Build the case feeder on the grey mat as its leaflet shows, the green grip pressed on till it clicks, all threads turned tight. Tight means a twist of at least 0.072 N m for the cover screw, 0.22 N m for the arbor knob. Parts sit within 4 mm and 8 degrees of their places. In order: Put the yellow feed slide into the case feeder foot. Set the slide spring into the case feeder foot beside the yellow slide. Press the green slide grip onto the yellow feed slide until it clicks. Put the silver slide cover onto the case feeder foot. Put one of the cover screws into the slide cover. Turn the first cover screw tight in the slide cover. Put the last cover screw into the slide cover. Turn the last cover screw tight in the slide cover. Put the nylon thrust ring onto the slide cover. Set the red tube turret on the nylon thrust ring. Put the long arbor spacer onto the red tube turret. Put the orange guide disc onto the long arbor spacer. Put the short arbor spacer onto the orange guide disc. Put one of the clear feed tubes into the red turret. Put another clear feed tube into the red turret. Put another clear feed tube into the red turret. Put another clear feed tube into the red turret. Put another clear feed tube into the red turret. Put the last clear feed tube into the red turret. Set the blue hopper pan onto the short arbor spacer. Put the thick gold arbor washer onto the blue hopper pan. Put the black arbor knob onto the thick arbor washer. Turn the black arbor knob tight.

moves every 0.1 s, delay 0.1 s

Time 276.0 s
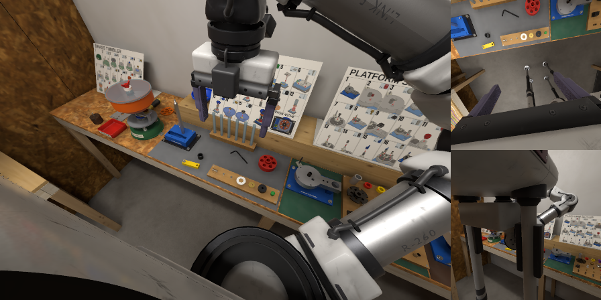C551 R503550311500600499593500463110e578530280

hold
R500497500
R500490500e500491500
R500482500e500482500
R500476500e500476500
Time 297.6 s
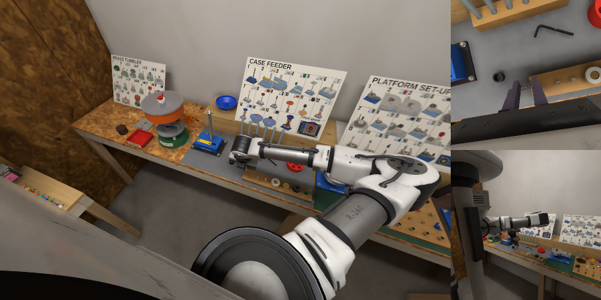C551 R520652361514593534592500461024e585569292

R460495538e467507544
R460494539e466505541
R459495539e463506539
R460495539e461503536
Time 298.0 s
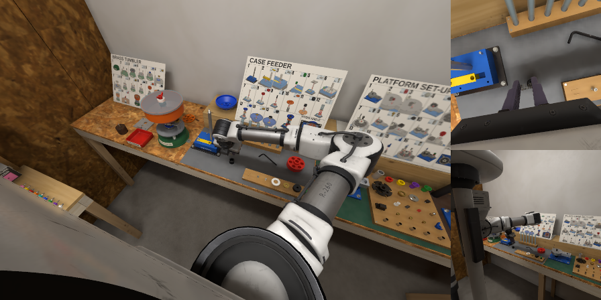C551 R502649379514593534592500462024e568571314

R461496538e460505533
R462496537501499500500e460503529
R470502528e468506522
R481509518
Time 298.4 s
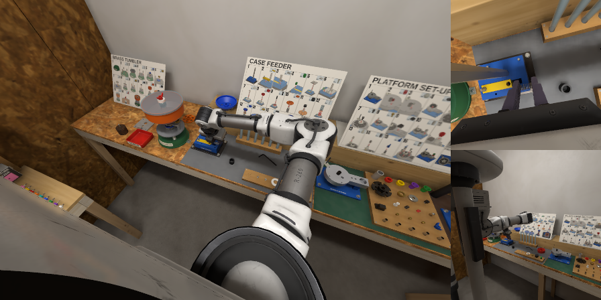C550 R488647393514593535593500462024e555572324

R492507509
hold
hold
hold
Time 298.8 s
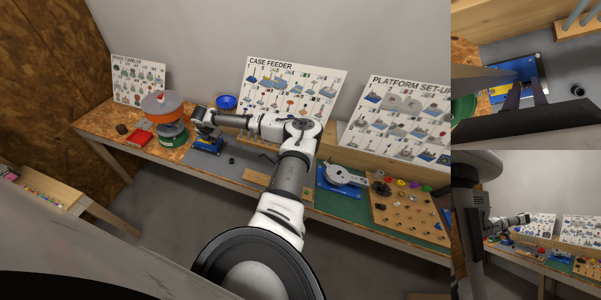C551 R485650396514593535593500462024e549574328

hold
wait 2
R501505500
R501511500
R501513500
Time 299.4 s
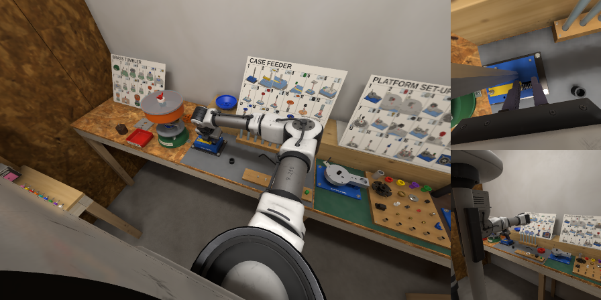C551 R485651396514593535593500463024e550575328

R500511500
R500506500
hold
hold
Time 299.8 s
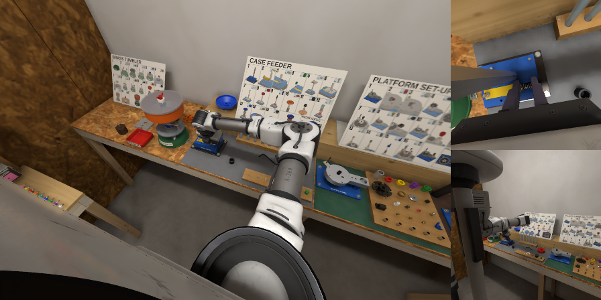C551 R485654396514592535593500462024e549577328

R499501500499499500509
hold
hold
hold
hold
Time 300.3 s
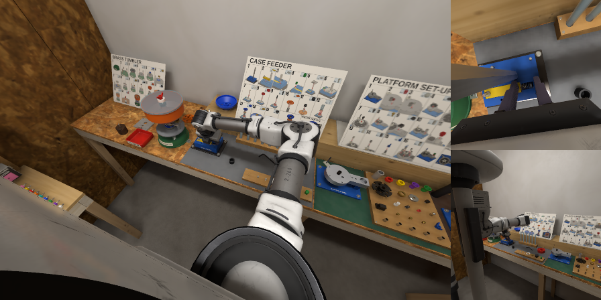C551 R485654396514593535593500463032e549577328

hold
R501490495e504492498
R503481489e510485495
R516481482499497500500e523486487
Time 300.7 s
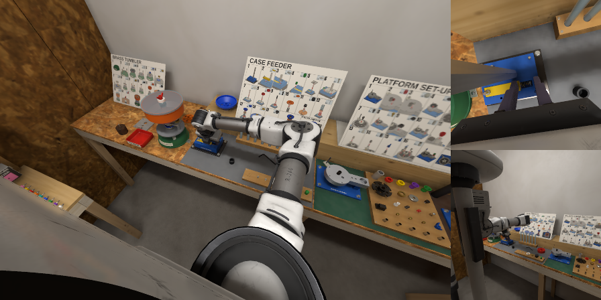C551 R485653395514593535593500463033e550577327

R530490476498493500500
R542496473498490500500
R546501471497490500500e543490464
R548503470497490500500e542488460
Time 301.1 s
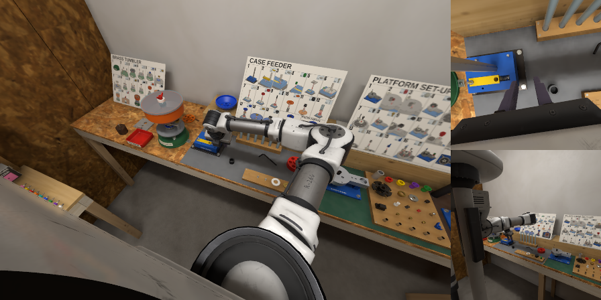C551 R500648383510594534597499475033e567571315

R548503470496490500497e538490458
R548502470496489500500e536491455
R548503470497489499500e532493453
R548501470497490499500e528490453
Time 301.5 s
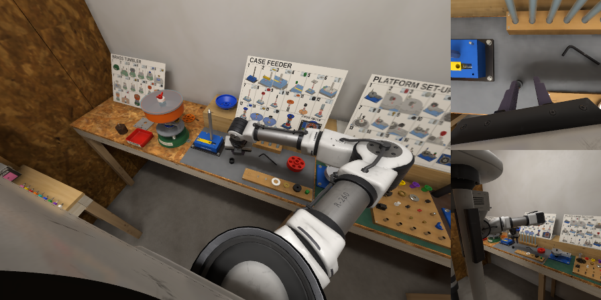C551 R518649372505595531599498488033e579568301

R547503469497490500500e524492452
R548501471497490500500e522489449
R548503470497490500500e518491449
R548503470497490500500e514492450
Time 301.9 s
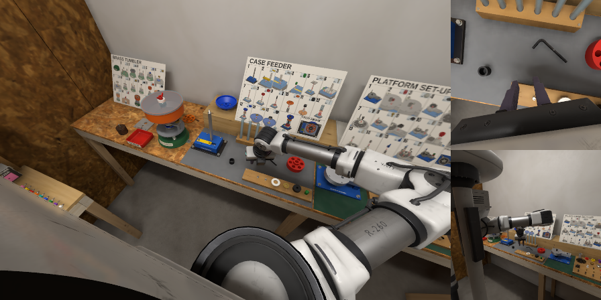C550 R537650360501596528600498503030e590564281

R548502469497489499500e510491452
R548502469496489499500e507493455
R548502470496490500500e505493455
R549502470497490500500e502494458
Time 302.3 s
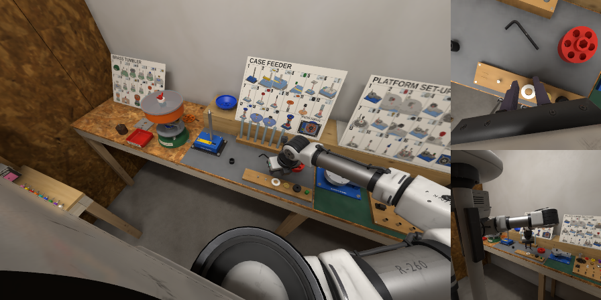C551 R559651345497597523598498520030e595560256

R548503470497490500500e500495461
R548502470497489499500
R546502470497490499500
R538502475497492500500
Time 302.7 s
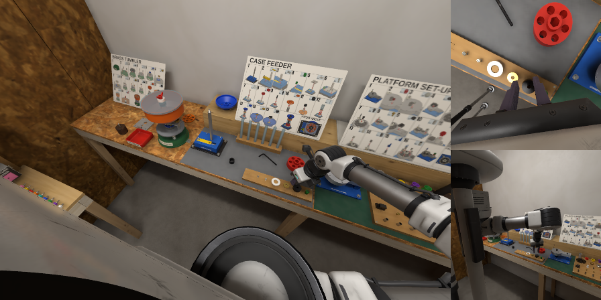C551 R577651335495598519595499533030e595559244

R528502482498494500500
R515501491e499498493
hold
hold
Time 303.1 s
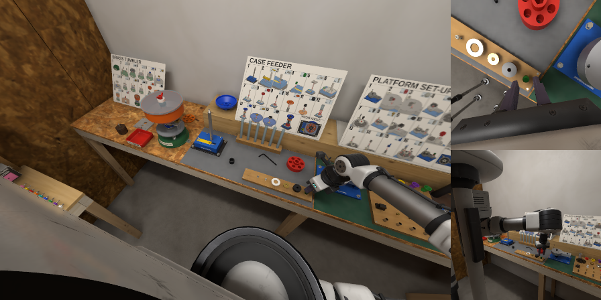C551 R586652328493598517592500539030e594560236

hold
hold
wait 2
R499510501500499501500
R498520501
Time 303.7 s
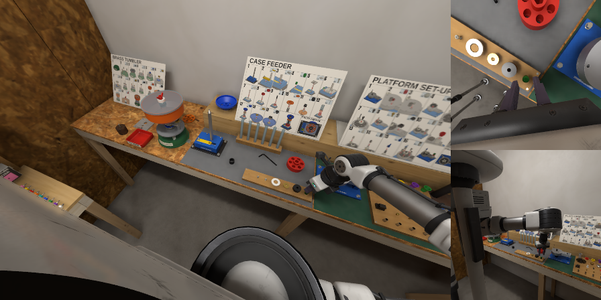C551 R586652328493598517592500539030e595560236

R499523501
R499517501
R500509500
hold
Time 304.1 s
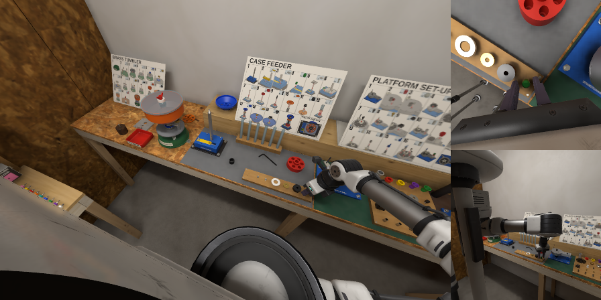C551 R586661329492598517592500540030e595566237

hold
R500500500500500500494
hold
hold
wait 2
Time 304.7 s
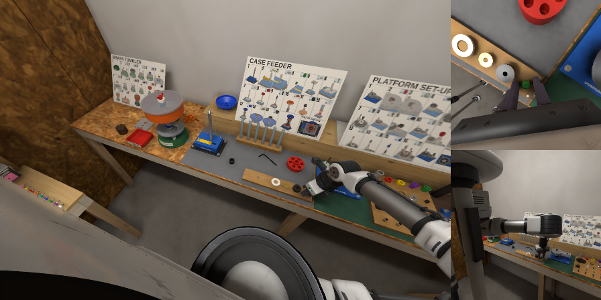C551 R586661329492598517592500540026e595566237

R500500500500500500494
hold
R500500500500500500494
hold
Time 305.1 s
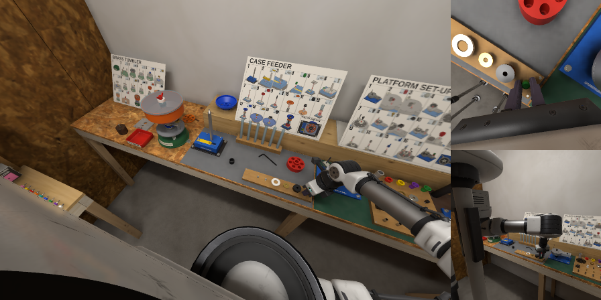C551 R586661329492598517592500540016e595566237

hold
R500500500500500500494
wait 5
R501500500
hold
hold
hold
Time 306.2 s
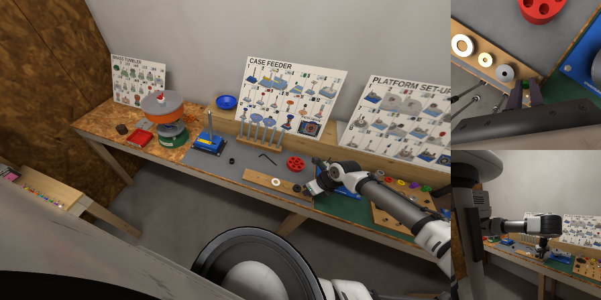C551 R586661329492598517592500540015e595566237

R499487499
R499474496e497482493
R496465485e493473482
R489466477499501500500
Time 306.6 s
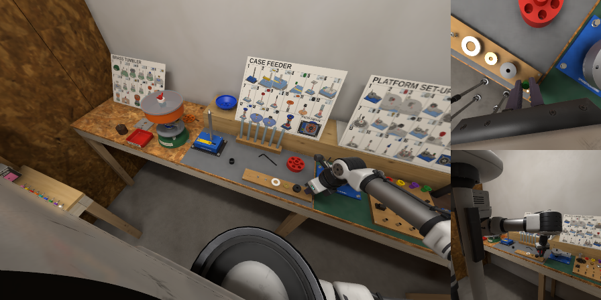C551 R586654327493598517592500540015e595562236

R474475489499504501500
R459486509500507501500
R450496524500509500500e504491534
R448499530500509500500e505493544
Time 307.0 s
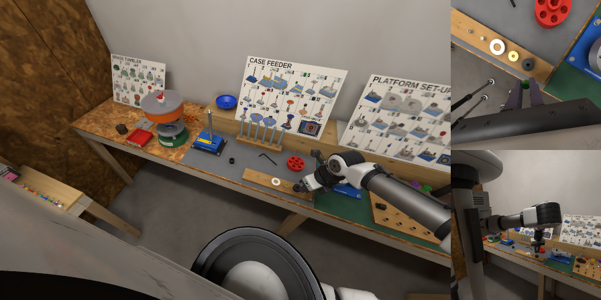C551 R571644327494598517595500531015e593553236

R449500531500509500500e503497551
R449500531500509501500e501501551
R450500531501510500500e498501552
R449499531501510500500e495504554
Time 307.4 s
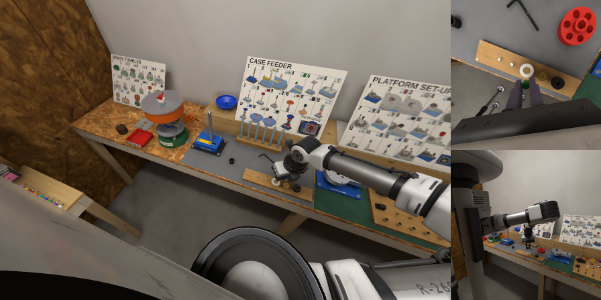C551 R553645338496598517598501520015e594552252

R449499531500509500500e490504558
R449500531500509501500e486506558
R449501531500509501500e482506557
R450500530500510500500
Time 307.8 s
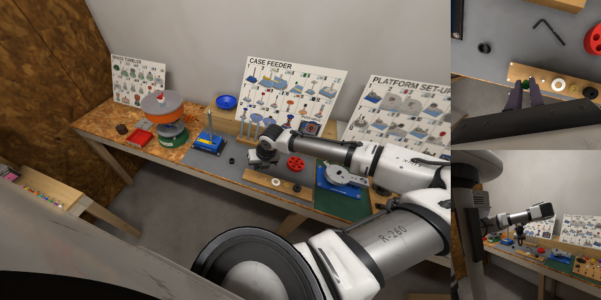C551 R532645351498598517600501507015e590554276

R450499530500510500500
R449499530501509500500e470508553
R449500530501509500500e467506550
R450500530500509500500e462506548
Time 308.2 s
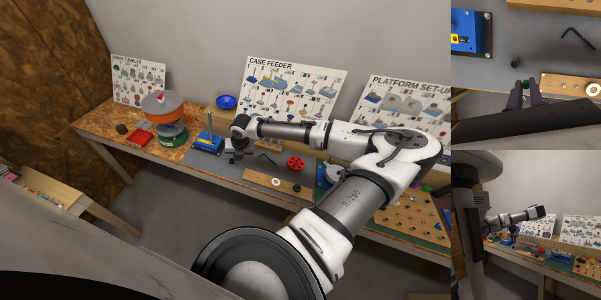C551 R508645365502598517600500492015e576558304

R450500530500509501500e460508544
R449500530500509501500e457507541
R449500530501509500500
R450500530501509500500
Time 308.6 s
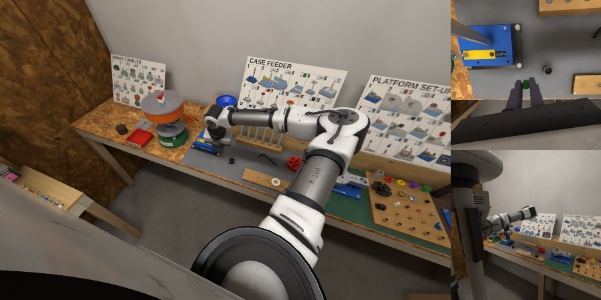C551 R488645378504599516598500478015e558561322

R450499530500509500500e450509531
R452500531500509500500e447507528
R459500536501508500500
R470501540501506500500
